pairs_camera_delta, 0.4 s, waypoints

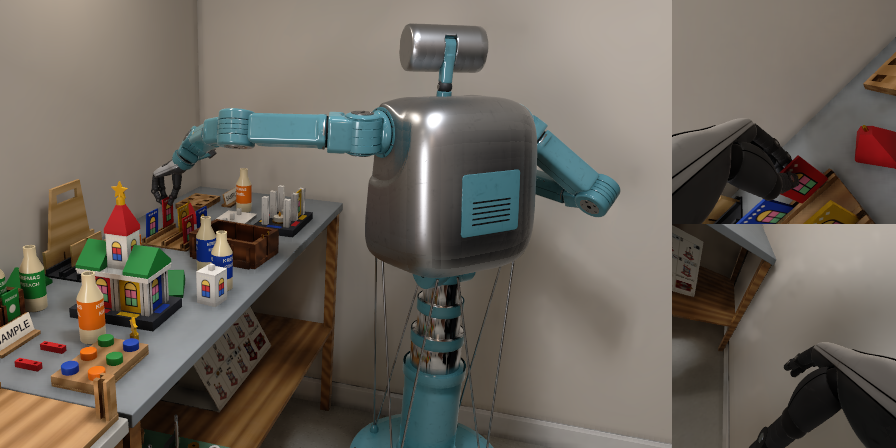R 468 19 2141, 0 97 23, -49 -20 85, 96, tips 15 -12 123, 21 106 124, 4 106 125. L -497 -69 1962, -8 94 33, 95 17 -26, 0, tips 15 -39 124, 21 -53 125, 4 -53 126. Base. Camera 664, 4 -95 -31

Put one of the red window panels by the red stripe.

R: position x=+0 y=+0 z=+0 | L: position x=+17 y=-56 z=-9 rotation rx=+0.0 ry=+0.1 rz=-0.1 thumb thumb_x=+1 thumb_y=-9 thumb_z=-3 index index_x=-1 index_y=+5 index_z=-2 middle middle_x=+1 middle_y=+3 middle_z=-1 | base forward=+0 left=+0 turn_left=+0.0
